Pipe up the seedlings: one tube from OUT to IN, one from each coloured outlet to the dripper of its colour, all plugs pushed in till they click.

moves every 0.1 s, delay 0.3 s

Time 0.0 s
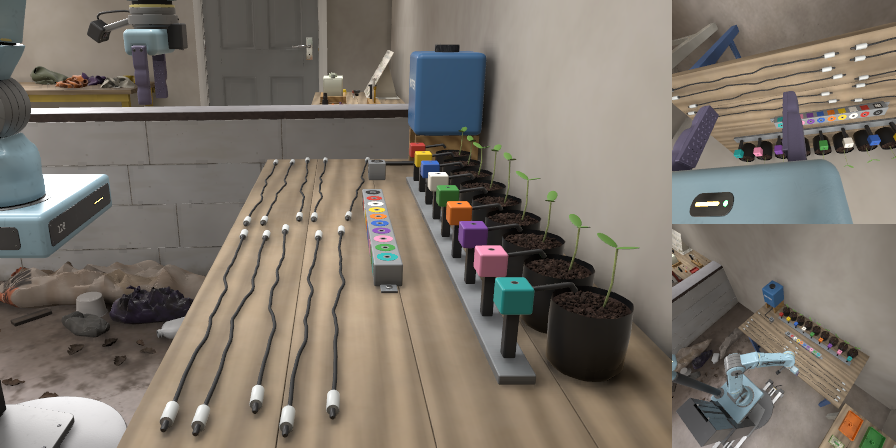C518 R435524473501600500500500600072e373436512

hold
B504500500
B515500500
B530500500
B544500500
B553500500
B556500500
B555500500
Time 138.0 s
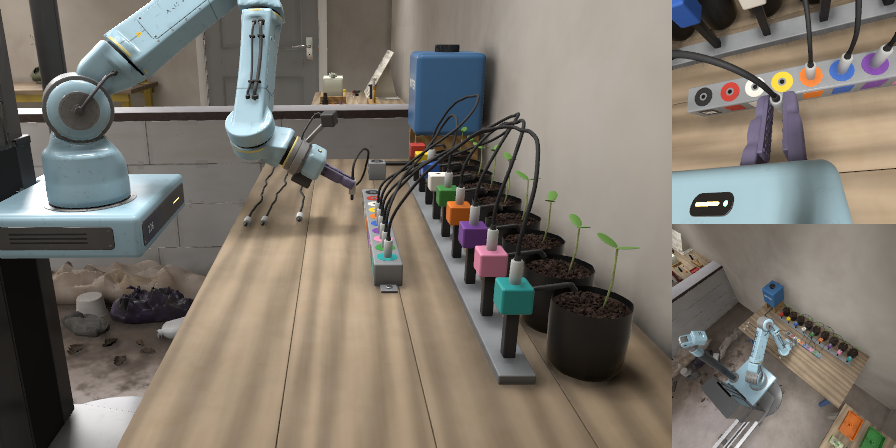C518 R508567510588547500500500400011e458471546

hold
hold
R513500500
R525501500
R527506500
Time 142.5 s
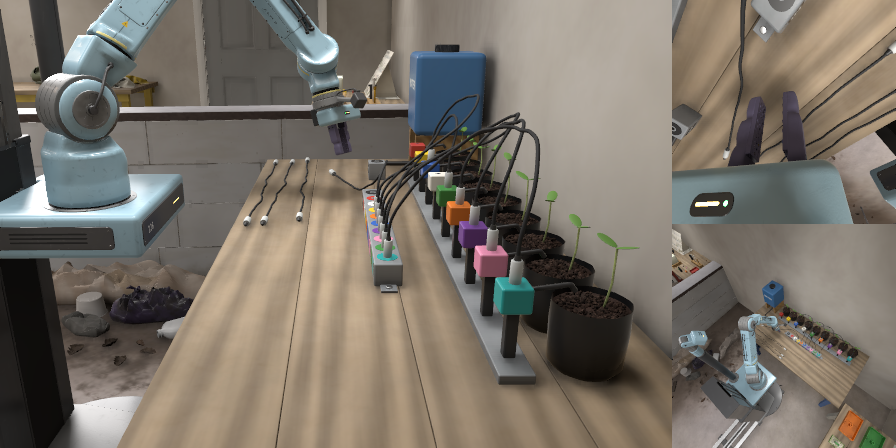C518 R501562564517598486437500422019e434457561

R494499552518518514500e515512500
R495504551518518513500
R495514549519517511500
R495523544520517510500
R497525537517515508500
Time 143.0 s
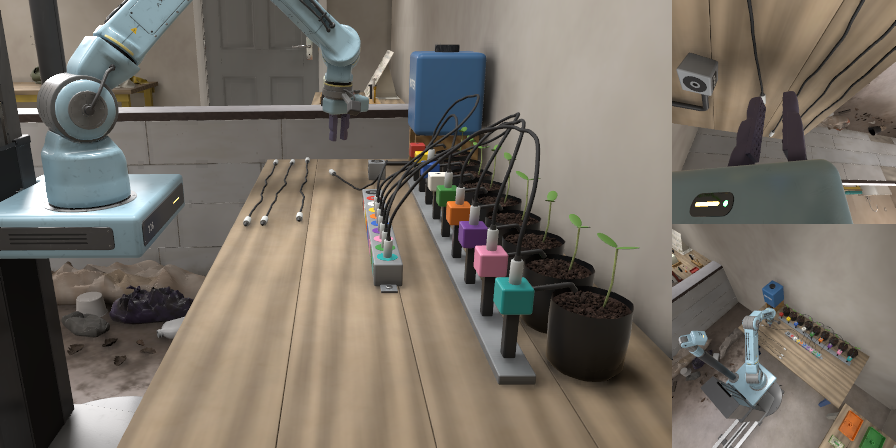C518 R498561593490598516415500447019e442463561

R498523529512512505500
R498515516507507502500
R499507504e502504502
hold
hold
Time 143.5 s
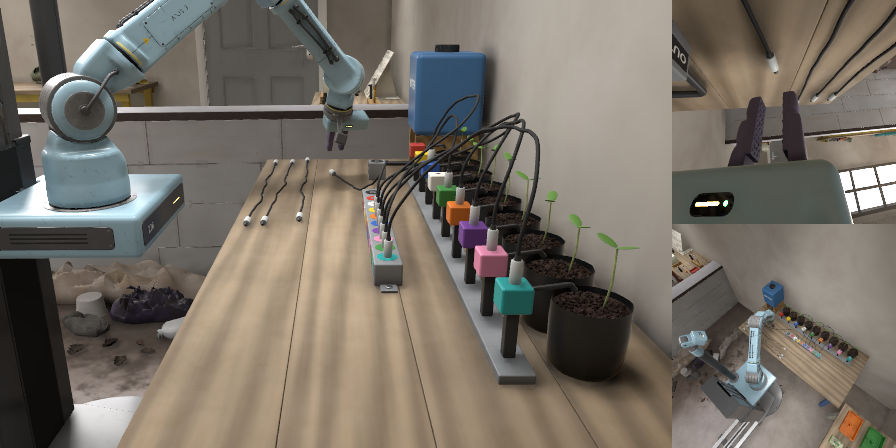C518 R495571611484589544406500467019e451471560

hold
hold
R499507506
R499515511500501500500
R498524515500502500500
R498529515500502500500
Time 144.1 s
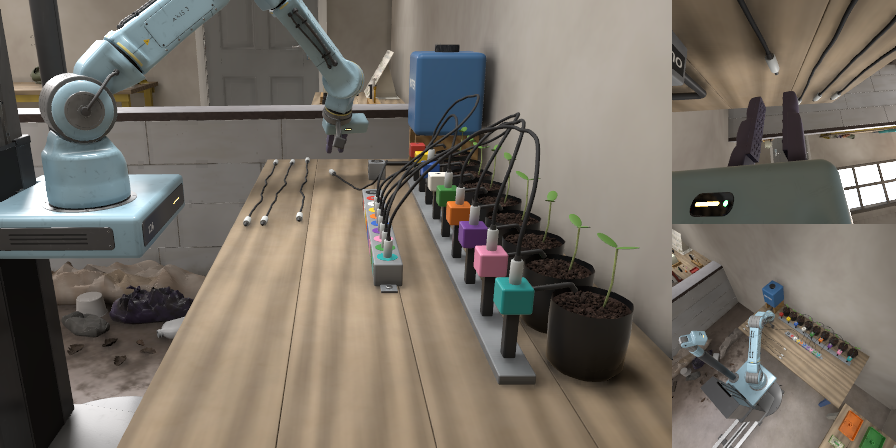C518 R496572611485588544405500468019e451472561

R498528510
R499522504500501500500
R500513500
R500507500
hold
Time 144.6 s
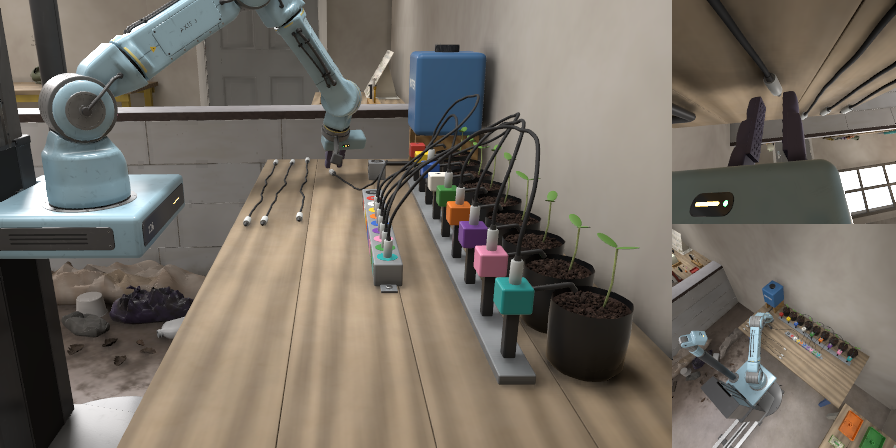C518 R495585618485588544405500469019e455481566

hold
R500500500500500500481
hold
hold
hold
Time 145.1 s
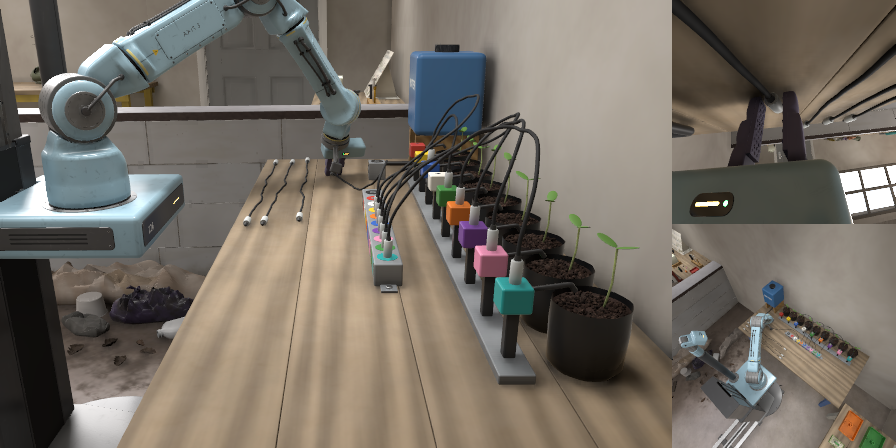C518 R495587618486588545405500470019e456482566

hold
hold
hold
hold
R500486500498499499500
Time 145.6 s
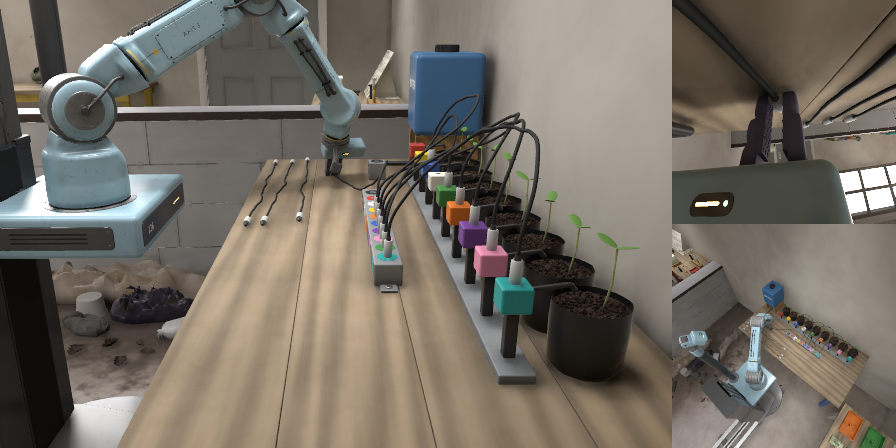C518 R495587618486588545405500470011e456482566

R501472499494497498500e479482511
R502464499486494495500
R504464497479491492500
R510464493476489490500
R516466488476488489500
R522470484476488489500
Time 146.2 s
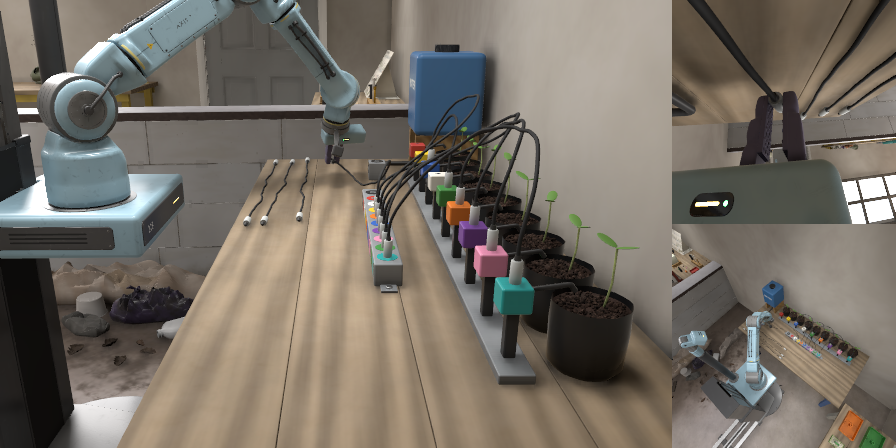C518 R495576617488594531407500464011e445475573

R525474481477487488500
R528477479479486487500
R529478479480485486500
R530477478481483485500e488503512
R530477478482482484500
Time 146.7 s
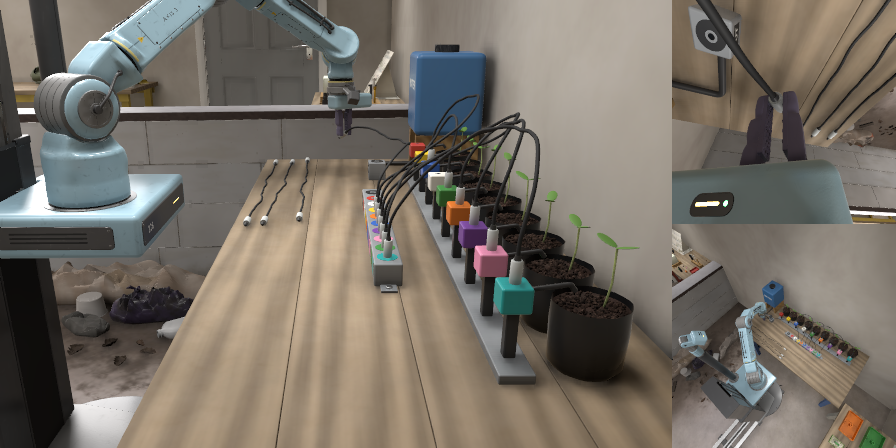C518 R505559610508599489417500444011e436475582

R529478476484482484500
R529480473486481484500
R527483468488480483500
R523487466490480483500
R517493465492481485500
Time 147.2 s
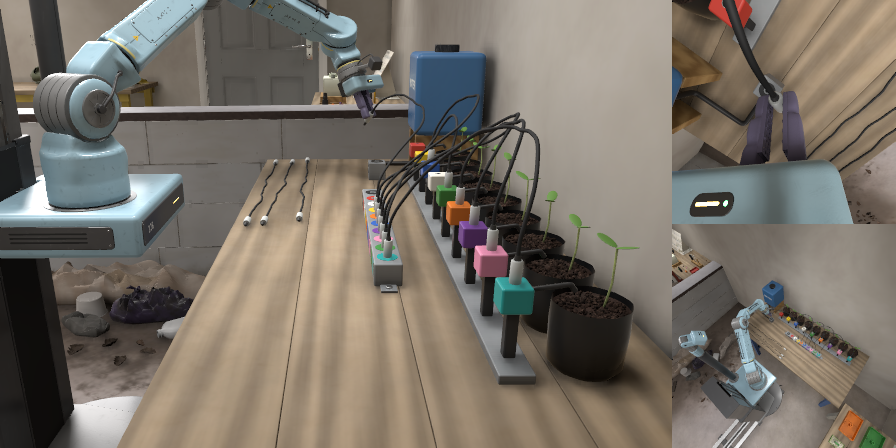C518 R521547597542585467438500421011e430474585

R511499467494482487500
R508504469496483488500
R507509472497484489500
R507511476498485490500
R507512477498485491500
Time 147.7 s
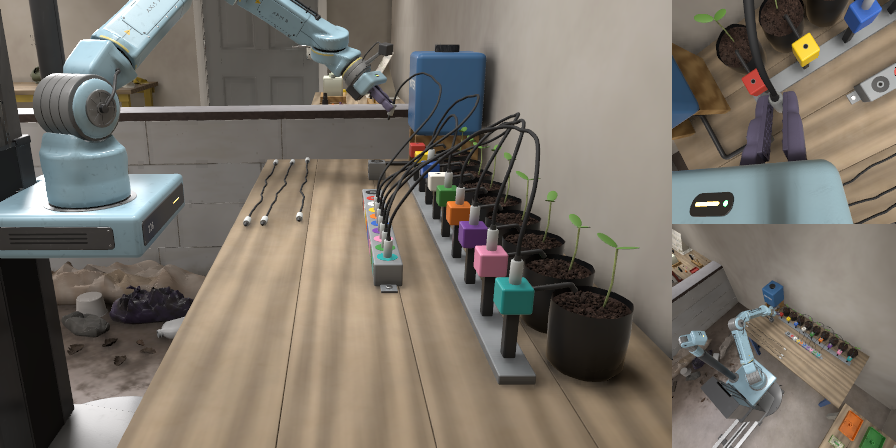C518 R531543580573564476469500405011e424471587

R508515479499486491500e512532516
R508516482499488492500e516530510
R505511490499493496500e511518505
R501503498500497499500
R500500500
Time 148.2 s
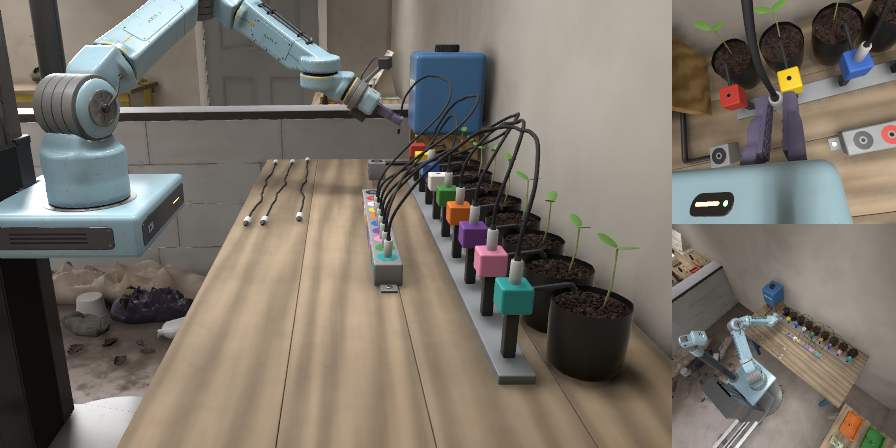C518 R535550567587549496496500400011e427485596

hold
hold
hold
hold
R513501500
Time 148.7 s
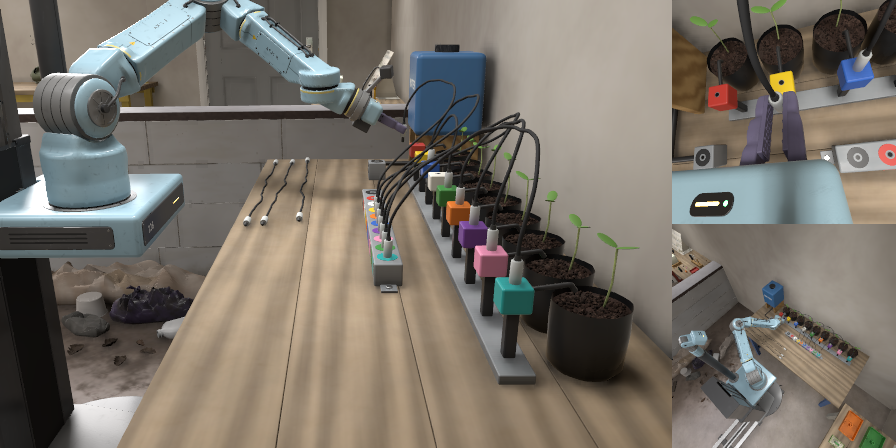C518 R536551565588547500500500400011e428487596

R526504501
R529509500
R522511501
R512510500
R504508500
R500508500
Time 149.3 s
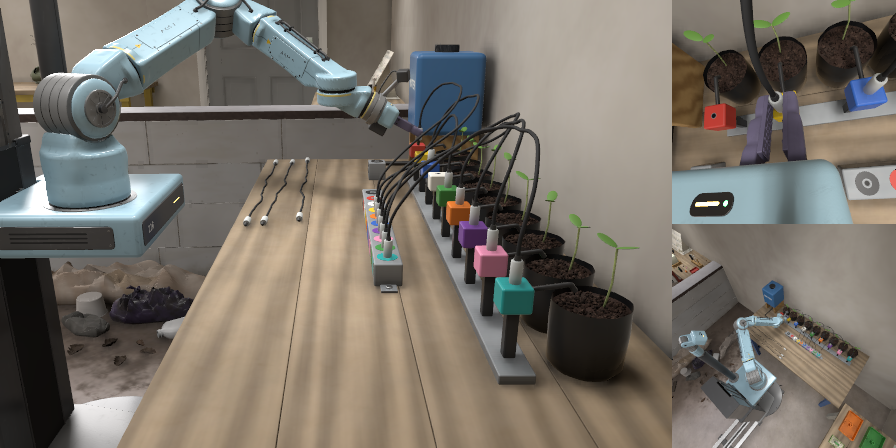C518 R547554566588547500500500400011e436491593

R499509500
R500509500
R500510499
R500511499
R500513499
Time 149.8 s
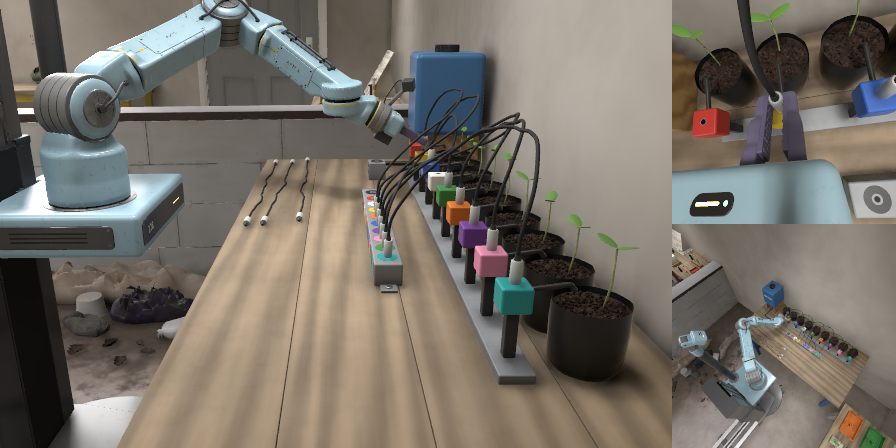C518 R548559566588547501500500400011e438495594

R500510499
hold
hold
R500504499
R500500499
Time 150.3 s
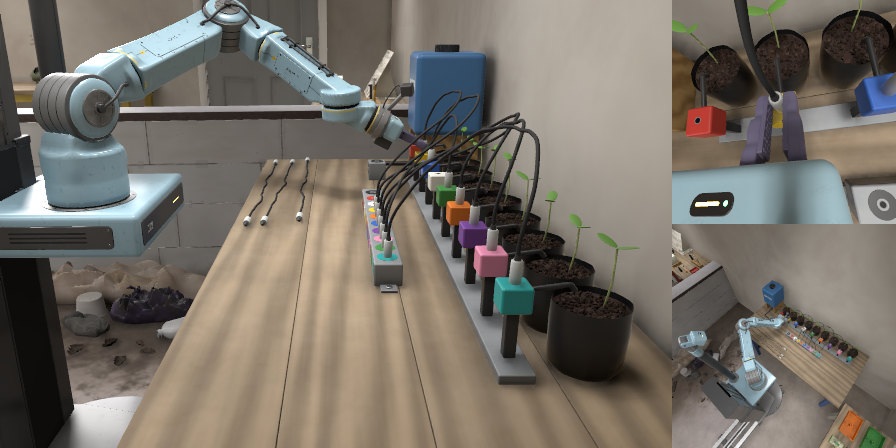C518 R548560566589545501501501400011e438498595

R500499499
hold
hold
R500499499500501500514
R500499499500501500508
hold
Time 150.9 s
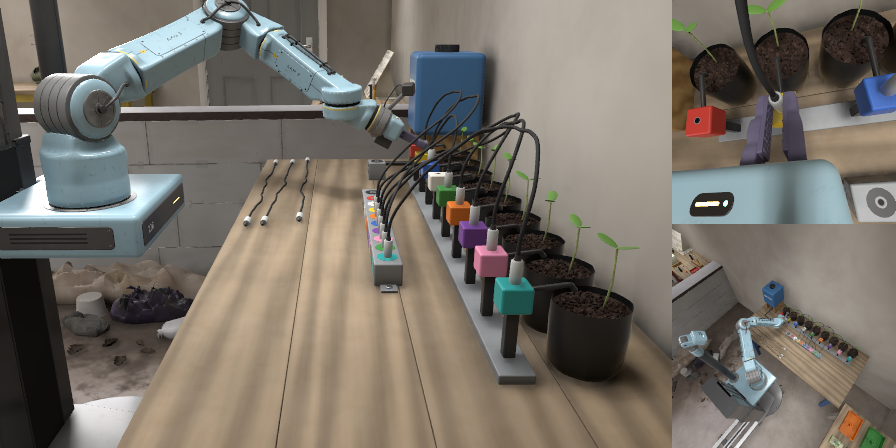C518 R548560566588547500500500400011e438497594

hold
hold
hold
R493496499500499500500
R482487498500497501500
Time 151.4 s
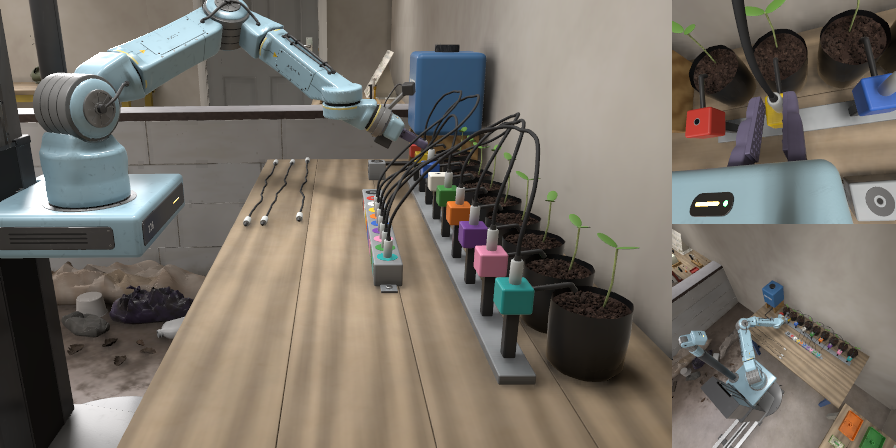C518 R548560566588547500500500400019e438496594

R474481497499491503500
R471482495499482507500
R471486493499476510500
R470488490498474512500
R469490488496473513500
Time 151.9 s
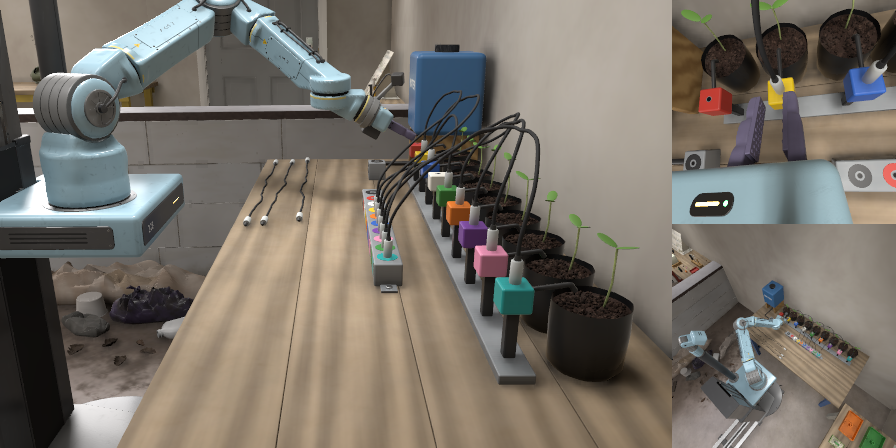C518 R538553564585551512514499401019e434483590

R469491485494473514500
R470493484493474514500
R469496483491476514500e501484477
R469499480489476514500e501491485
R470502479487477513500e503496491
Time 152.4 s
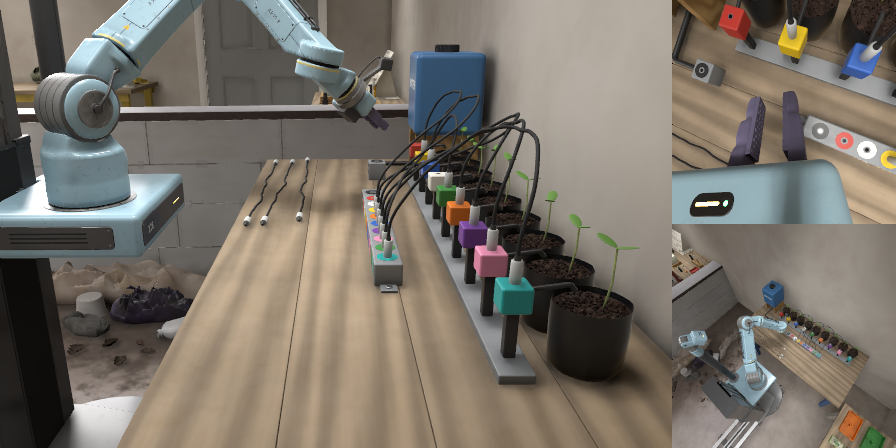C518 R522548558558570541558499419019e436463569

R472506477485478513500e504501498
R472509476483479513500e504506505
R474512476481480512500
R475513476480481510500
R475514476478482509500
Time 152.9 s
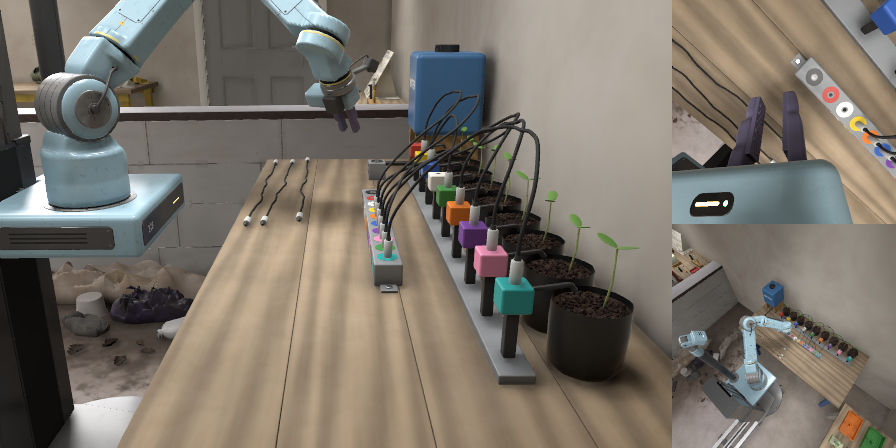C518 R506550546522590537586499450019e437461565

R476517477477483508500
R478521479476484507500
R481524481475486506500e494539543
R483526484473487504500
R485529487472488503500
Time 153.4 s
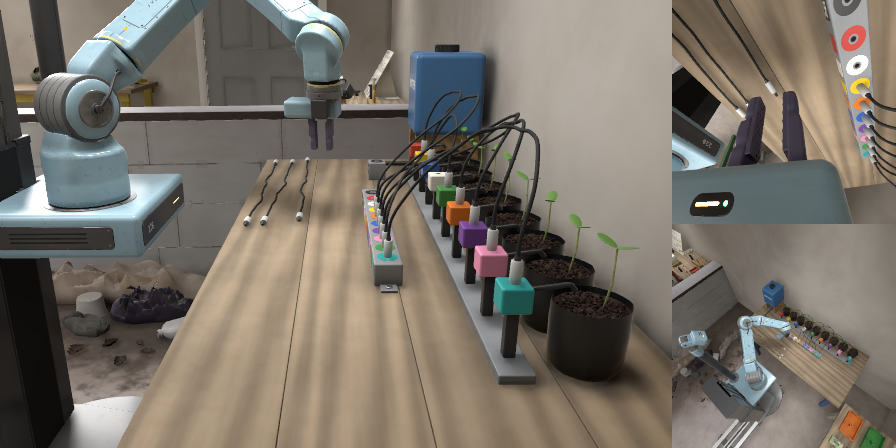C518 R493558534501600502598500480019e436471578

R487528489475489502500
R489527491480492501500
R491520493486495500500
R496509497493498500500
hold
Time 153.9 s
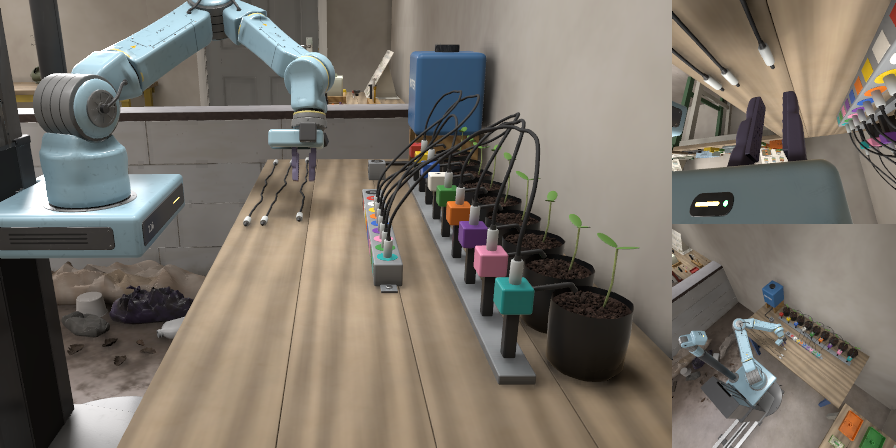C518 R485573527500591458600500501019e430496599

hold
R500512500
R500523500
R500528500e507519503
R499525500
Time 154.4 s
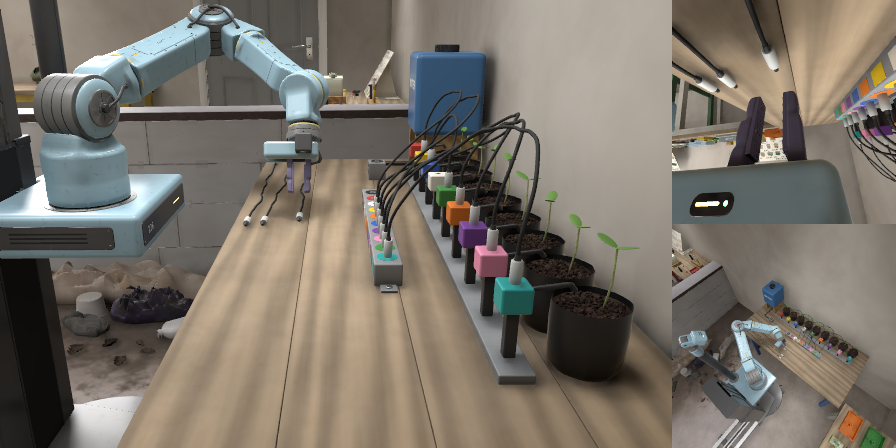C518 R484577526501588453600500503019e429501602

R500517500
R500508500
hold
hold
R500500500500500500481
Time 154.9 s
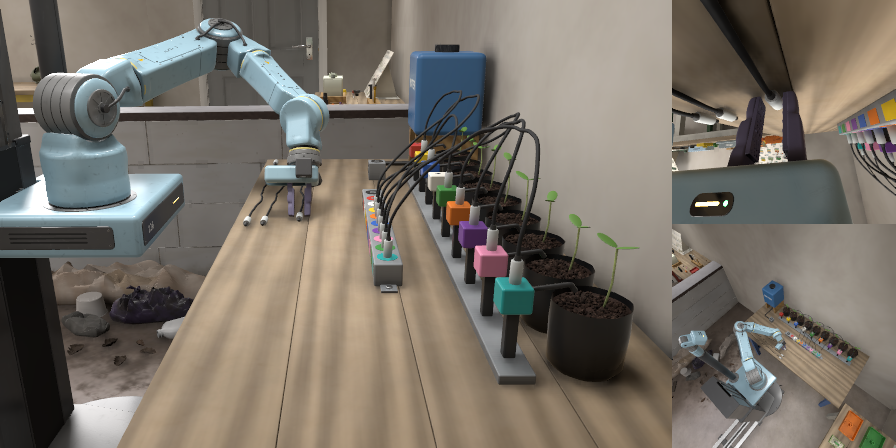C518 R484588526501588453600500503019e432508603

hold
hold
hold
hold
hold
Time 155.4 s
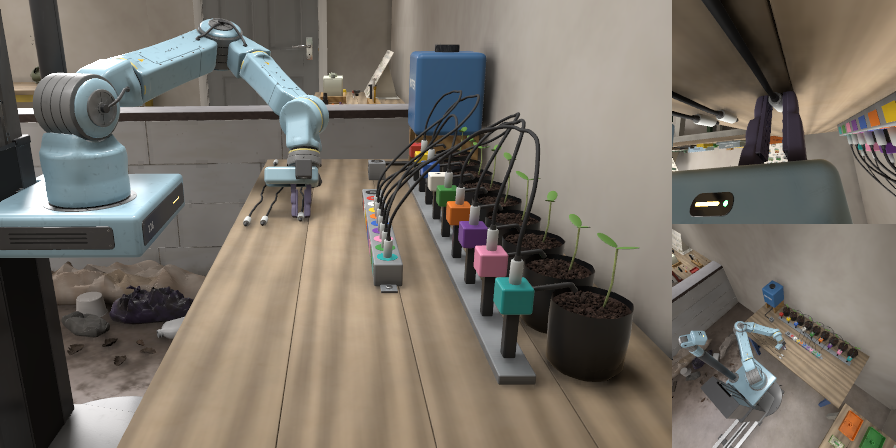C518 R484588526501588453600500503011e432508603

hold
hold
hold
R500488500503501500500
R500477500508504500500
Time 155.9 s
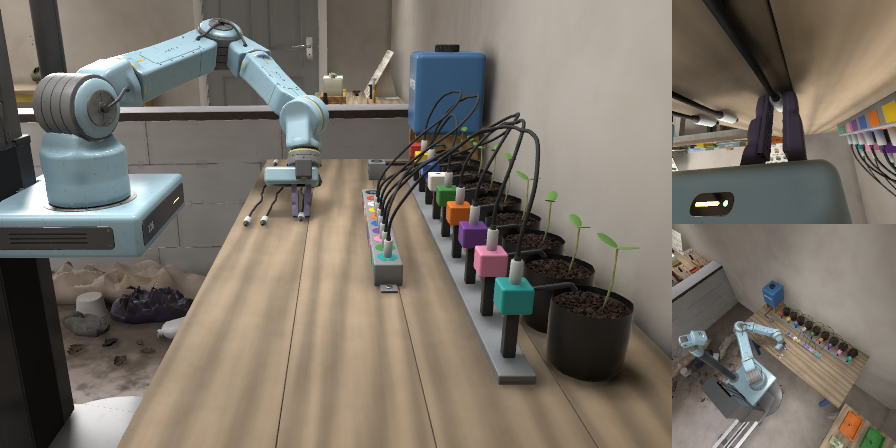C518 R484588526501588453600500503011e432508603

R501477500516508499500
R502483501522511498500
R503485501524512498500e521454458
R505486501524513497500e519459456
R508488501524515495500e518463455
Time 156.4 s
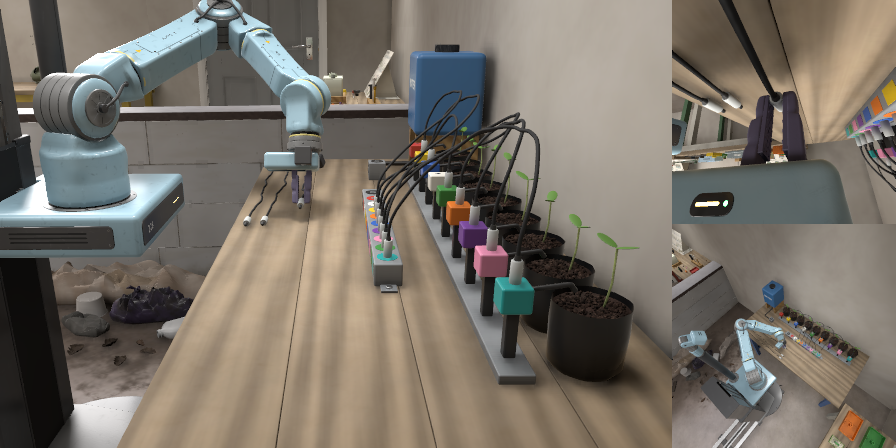C518 R484579526498596473600499492011e437491593

R509488501523516494500
R511489502522516493500
R511490502521517492500
R512491501520518490500
R513492501518519489500
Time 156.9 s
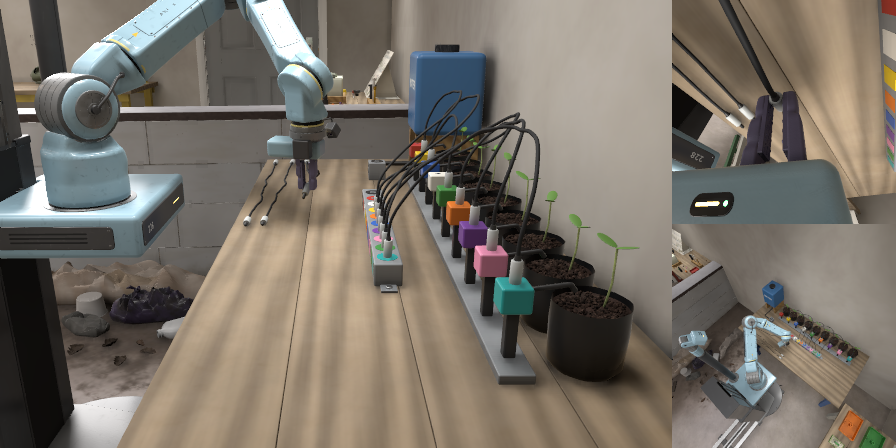C518 R489572527506599515594500465011e446472570

R513493502516519489500e504489475
R513493502515520488500e502491480
R513493502514521487500e501492483
R513492501513522487500e500494488
R513493501510522486500
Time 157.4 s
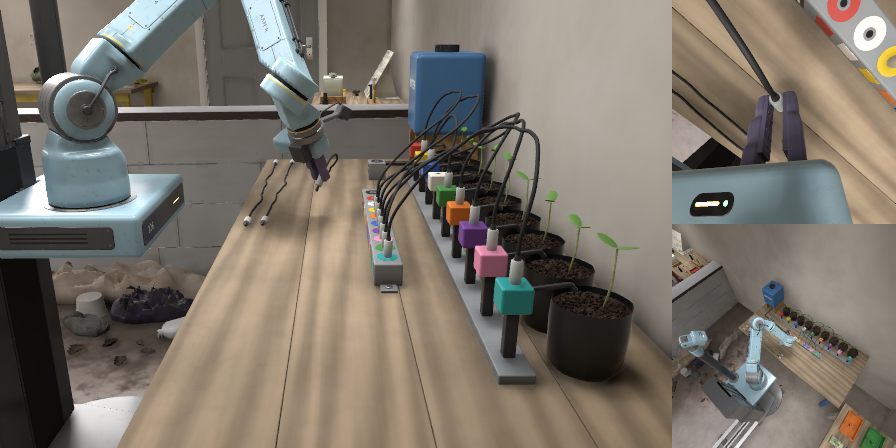C518 R495568528534586539575500434011e448464554

R512493502508523486500
R512494502507523486500
R512496501506523487500
R512500501504524487500e499515529
R511503503502524488500e498522539
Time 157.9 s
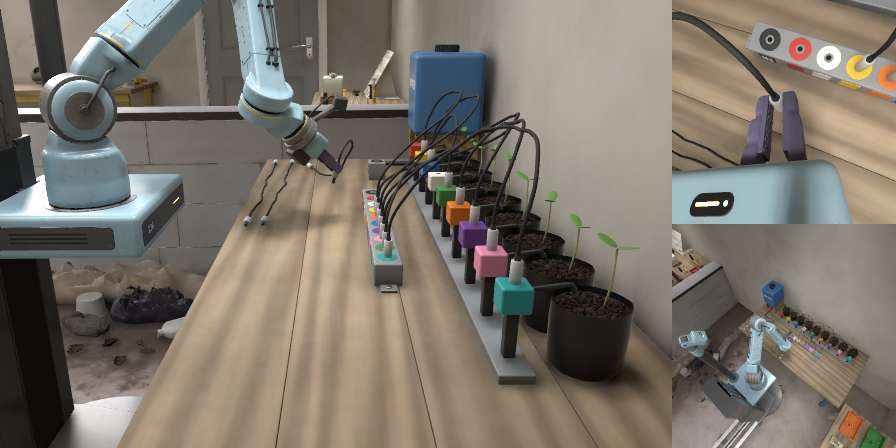C518 R502564529566567534546500411011e448462551

R508508504500521489500e500525538
R505511502500517492500
R502509501500510495500
hold
hold
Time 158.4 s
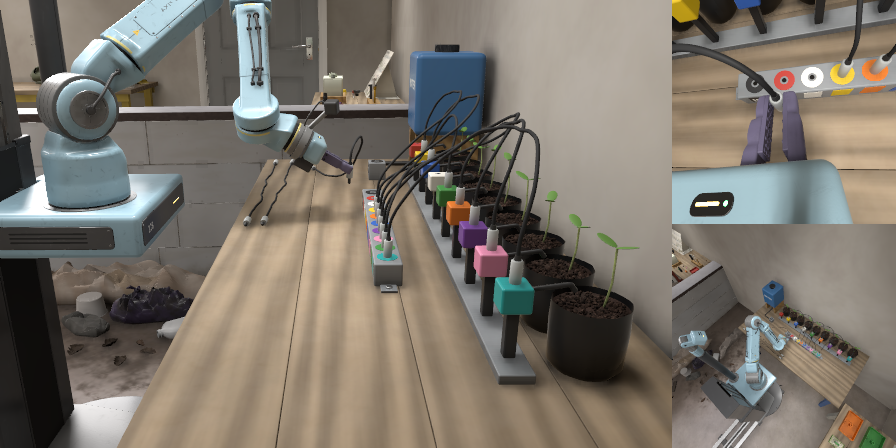C518 R507566530587548503503500400011e447472567

hold
hold
hold
hold
hold
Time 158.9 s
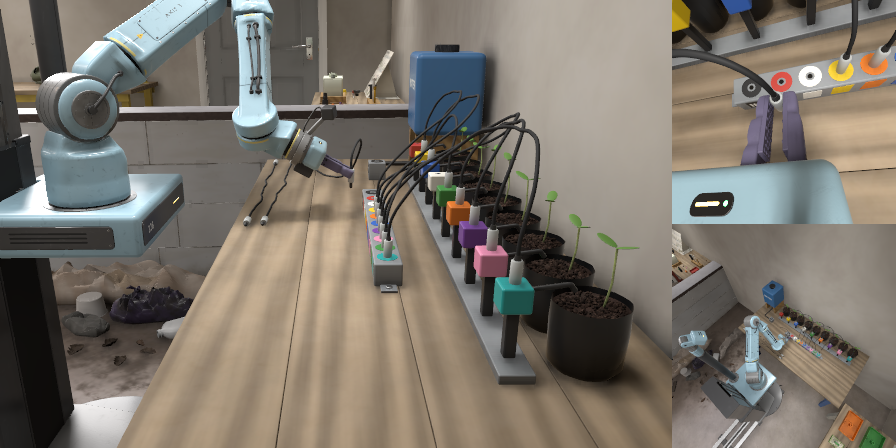C518 R508567530588547500500500400011e448474570

hold
hold
hold
hold
hold
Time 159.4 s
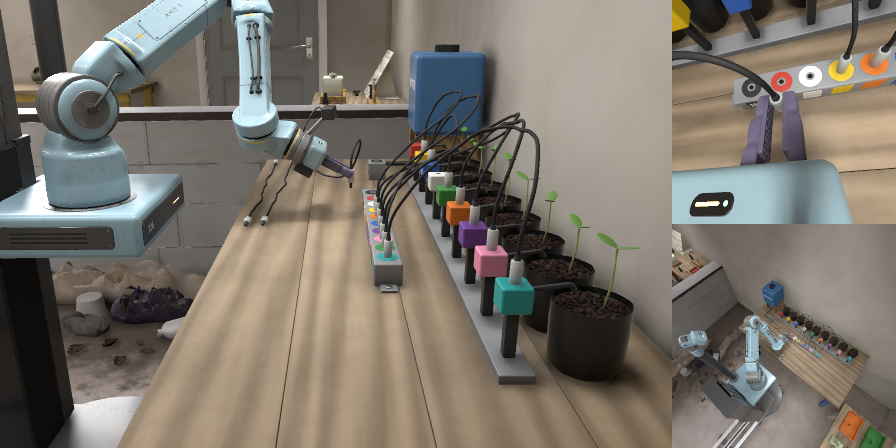C518 R508567530588547500500500400011e448474570

hold
hold
R513501500
R526502500
R529507500
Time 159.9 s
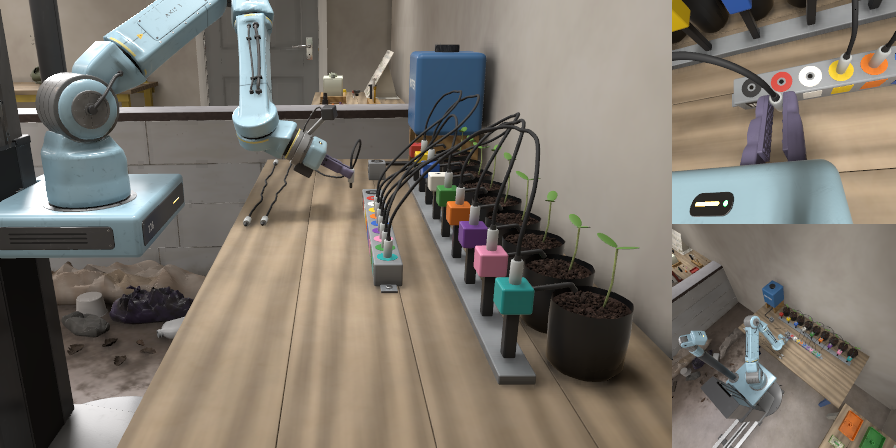C518 R508567530588547500500500400011e448474570

R523510501
R513510501
R504508500
R500507500
R499508500
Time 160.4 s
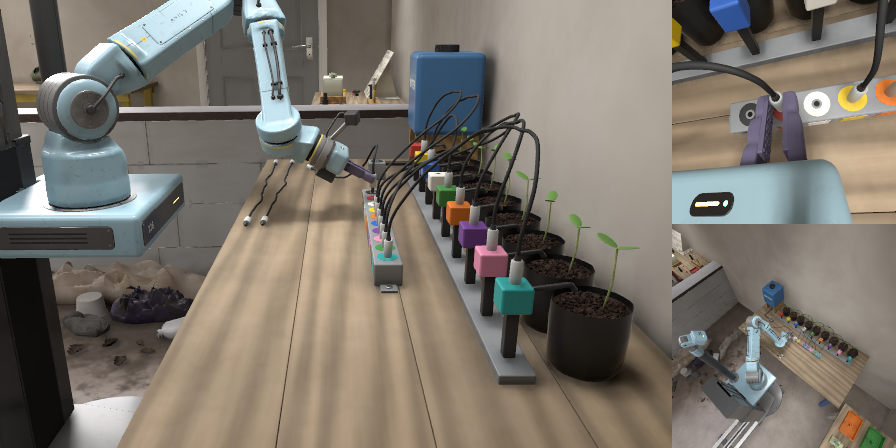C518 R519571530588547500500500400011e452480569

R500509500
R500510498
R500510499
R500510499
R500508499
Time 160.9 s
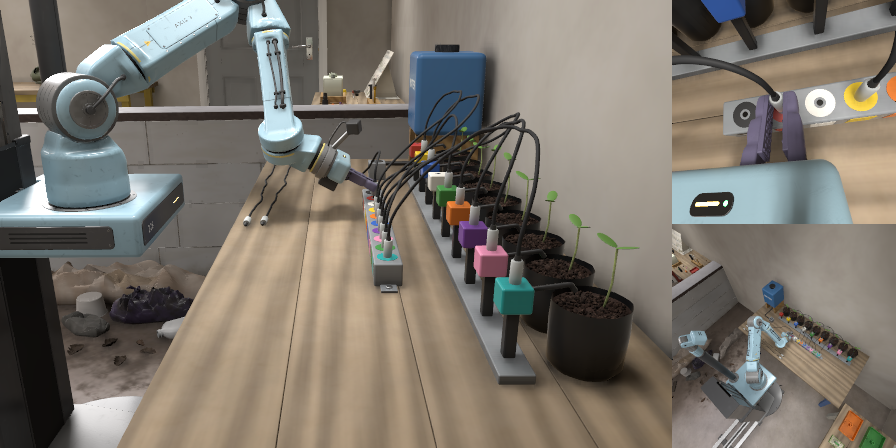C518 R519575531589546501501500400011e454483570

hold
hold
R500503499
R500500499
R500499499
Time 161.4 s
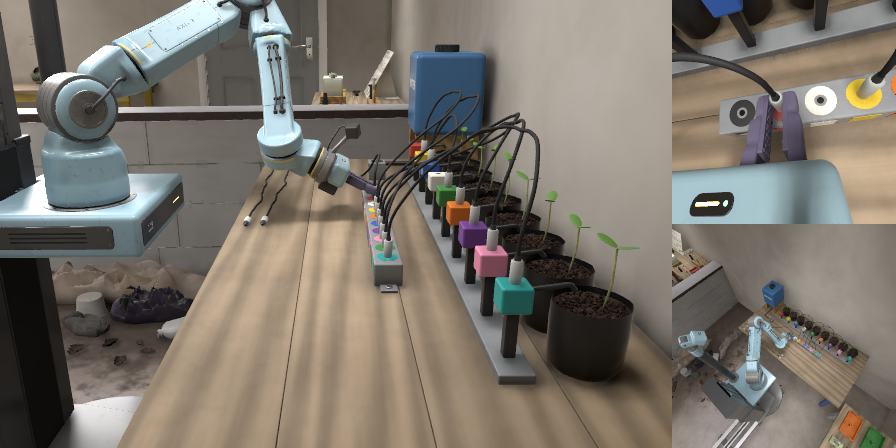C518 R519576531589545501500500400011e455485571

hold
hold
R500499499500501500514
R500499499500501500508
hold
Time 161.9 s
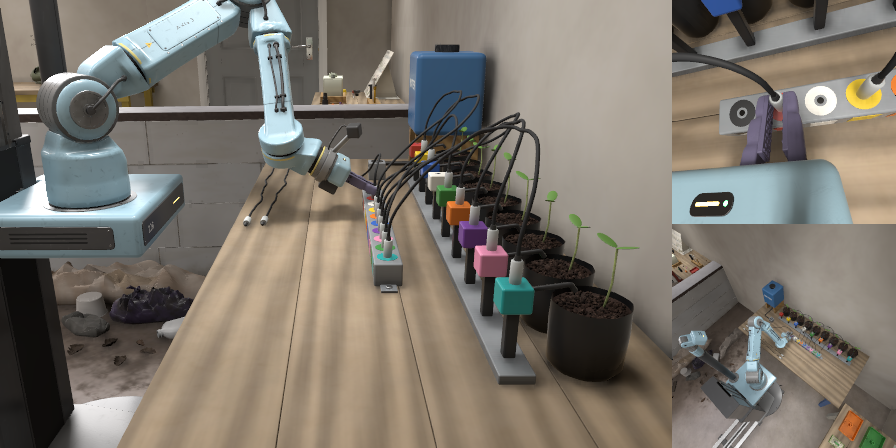C518 R519576531588547500500500400011e455484571

hold
R494496500
R484489498500500501500
R477484503500502504500
R475483514500507510500
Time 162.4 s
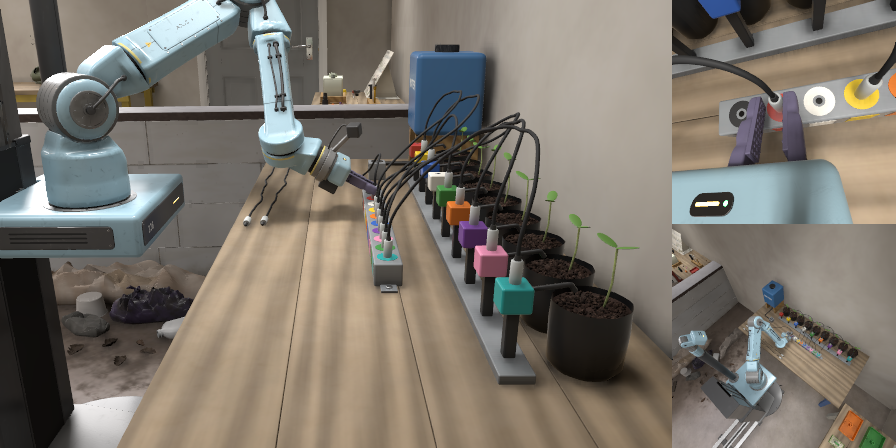C518 R518575530588547500499500400019e454483571

R476484523501510515500
R482489529502511516500
R488494532502511516500
R490497537503511516500
R491496537504511516500
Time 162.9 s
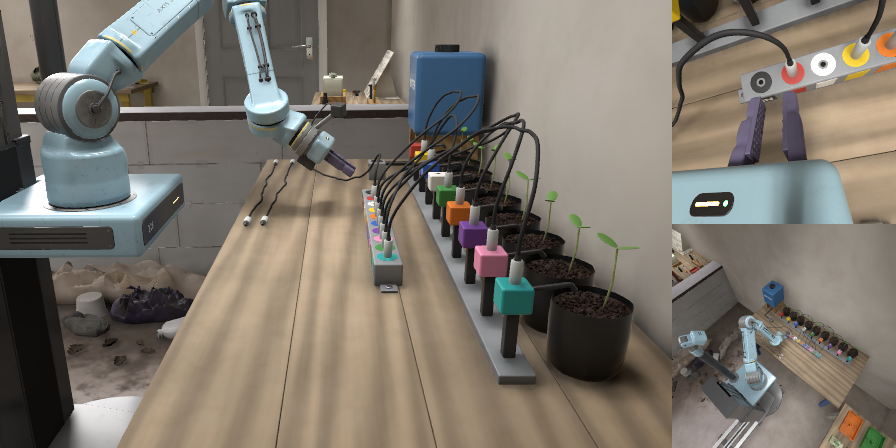C518 R507567538577563490487500401019e436467574

R491496538504511517500
R490496541505512518500
R489496544507513518500
R488496546508514519500e499497496
R487495549509514520500e504501498
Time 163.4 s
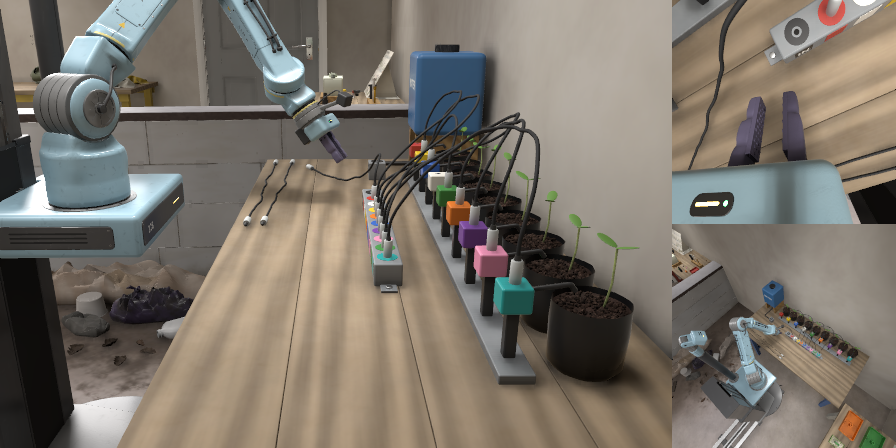C518 R501565559552584482467500406019e424460575

R486495552511515520500e509503498
R487495551513515520500e513506498
R488496550514515519500
R487495552515515518500
R487498551515515517500
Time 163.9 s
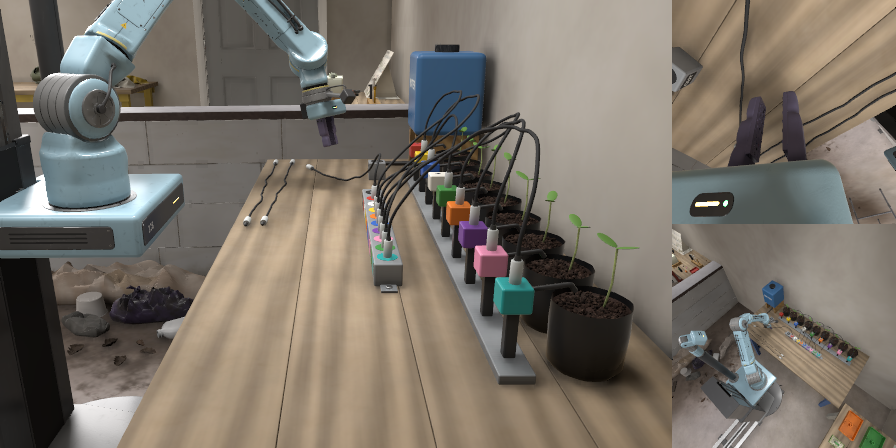C518 R494562585515598490444500417019e426460574

R488502551516515516500
R489510549517515515500e517516504
R489519545518516514500
R490525540516514512500
R493525531513511509500
